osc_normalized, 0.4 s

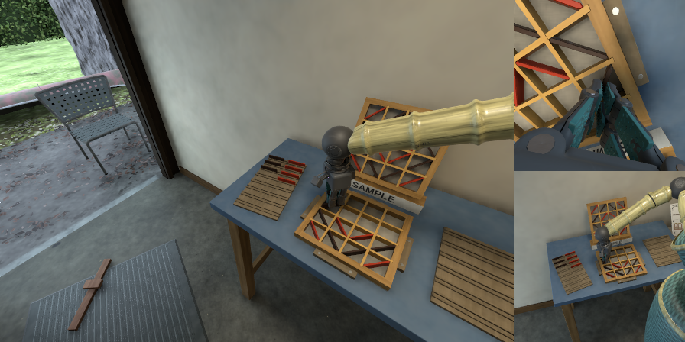R 708 -210 50, 4 -14 -99, 97 26 1, 5. Base. Camera 172 -47 609, 76 13 -64, 14 -99 -4

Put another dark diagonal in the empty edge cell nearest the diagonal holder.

[-0.005, 0.017, -0.065, -0.063, -0.020, 0.000, 1.00, 0.000, 0.000, 0.000]
